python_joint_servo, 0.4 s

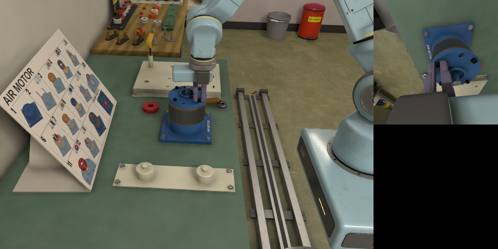R joints 51 35 38 121 -48 42 -93, 456 -158 113, 0 0 -100, 100 9 0, 8. Torso joints 586. Base. Camera 463 624 574, 3 -81 -58, -100 -5 2
arm.servo_j([0.883, 0.614, 0.660, 2.109, -0.833, 0.733, -1.620])
arm.gripper.move(0.008)
torso.move(0.586)
base.move(0.000, 0.000, 0.000)

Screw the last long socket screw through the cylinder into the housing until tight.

arm.servo_j([0.710, 0.558, 0.437, 2.109, -0.596, 0.651, -0.847])
arm.gripper.move(0.000)
